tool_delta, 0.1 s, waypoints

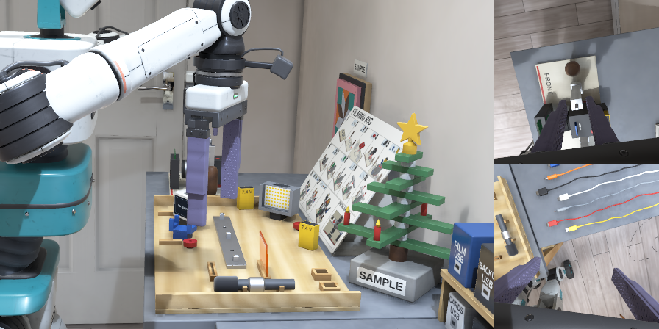R -32 283 932, 0 100 0, -28 0 -96, 128. L -95 381 1952, 1 100 -1, 99 0 12, 34. Base. Camera 535, 1 24 97, 100 -5 0

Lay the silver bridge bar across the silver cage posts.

R500500500500501500500 L474501452501501500528 B500500500
